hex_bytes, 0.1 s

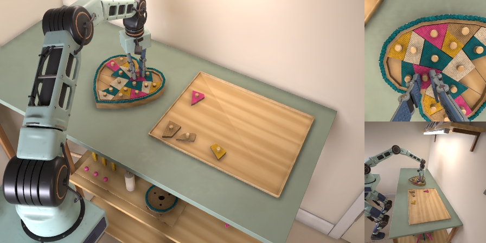R -133 921 1044, 0 100 0, -89 0 -46, 22. Base. Camera 974, 3 75 66, 100 -4 0

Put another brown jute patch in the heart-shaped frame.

80C7FD7BF800800800D88800800800
